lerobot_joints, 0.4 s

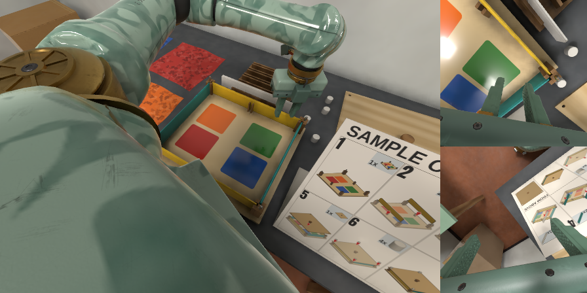R joints 139 58 -110 100 157 -126 85, 462 -334 336, 0 0 -100, 0 100 0, 110. L joints 98 51 -95 107 119 -102 -38, 479 247 117, -1 0 -100, 82 -58 -1, 30. Torso joints 287. Base. Head 55 58. Camera 127 57 507, 30 44 -85, 82 -57 0
{"right_j1.pos": 139.2, "right_j2.pos": 58.4, "right_j3.pos": -109.6, "right_j4.pos": 99.6, "right_j5.pos": 157.2, "right_j6.pos": -126.5, "right_j7.pos": 84.6, "right_grip.pos": 100, "left_j1.pos": 97.9, "left_j2.pos": 51.5, "left_j3.pos": -95.3, "left_j4.pos": 107.2, "left_j5.pos": 119.2, "left_j6.pos": -101.6, "left_j7.pos": -37.8, "left_grip.pos": 27, "t1.pos": 286.5, "forward.pos": 0.0, "left.pos": 0.0, "turn_left.pos": 0.0, "pan.pos": 55.0, "tilt.pos": 57.9}

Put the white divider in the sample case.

{"right_j1.pos": 139.2, "right_j2.pos": 58.4, "right_j3.pos": -109.6, "right_j4.pos": 99.6, "right_j5.pos": 157.2, "right_j6.pos": -126.5, "right_j7.pos": 84.6, "right_grip.pos": 100, "left_j1.pos": 98.7, "left_j2.pos": 54.2, "left_j3.pos": -96.2, "left_j4.pos": 102.1, "left_j5.pos": 119.5, "left_j6.pos": -100.7, "left_j7.pos": -29.2, "left_grip.pos": 27, "t1.pos": 286.5, "forward.pos": 0.0, "left.pos": 0.0, "turn_left.pos": 0.0, "pan.pos": 55.0, "tilt.pos": 57.9}
